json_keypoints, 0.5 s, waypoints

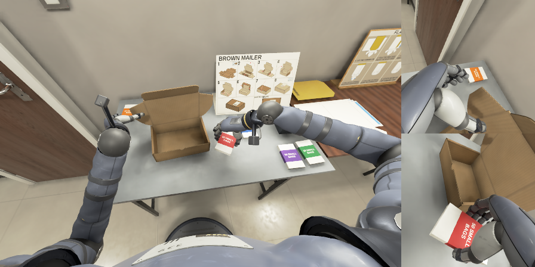R 457 -153 102, 0 0 -100, 50 87 -1, 63, tips 15 6 125, 21 84 125, 4 84 125, -12 84 121, -28 82 109. L 542 220 204, 82 -33 -47, -24 -94 24, 88, tips 15 5 124, 21 -99 126, 4 -98 125, -12 -99 122, -28 -97 106. Base. Head -6 54. Camera 123 -8 629, 59 -6 -81, -11 -99 0
{"right": {"points": [457.4, -152.6, 221.7, 436.1, -189.1, 101.9, 477.8, -116.9, 101.5], "thumb": [15.5, 5.5, 124.6], "index": [21.2, 83.7, 125.2], "middle": [4.1, 84.2, 125.0], "ring": [-12.4, 83.6, 121.5], "little": [-27.7, 81.9, 109.2]}, "left": {"points": [444.3, 260.2, 260.8, 529.3, 169.5, 217.3, 555.6, 271.4, 191.2], "thumb": [15.3, 4.9, 124.2], "index": [20.6, -98.6, 125.7], "middle": [3.9, -98.3, 125.2], "ring": [-12.4, -99.1, 121.8], "little": [-27.6, -96.8, 106.2]}, "base": [0.0, 0.0, 0.000], "head": [-0.106, 0.941]}

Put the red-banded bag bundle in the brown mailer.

{"right": {"points": [496.2, -39.3, 232.9, 466.0, -55.6, 113.0, 526.4, -23.3, 112.9], "thumb": [15.4, 18.0, 124.5], "index": [21.0, 77.4, 125.6], "middle": [4.1, 81.6, 124.4], "ring": [-12.3, 81.1, 121.4], "little": [-27.7, 81.8, 109.2]}, "left": {"points": [444.4, 260.8, 260.6, 529.3, 169.7, 217.8, 555.6, 271.5, 190.8], "thumb": [15.4, 4.4, 125.0], "index": [20.4, -98.1, 125.5], "little": [-28.3, -99.2, 104.8]}, "head": [-0.103, 0.940]}
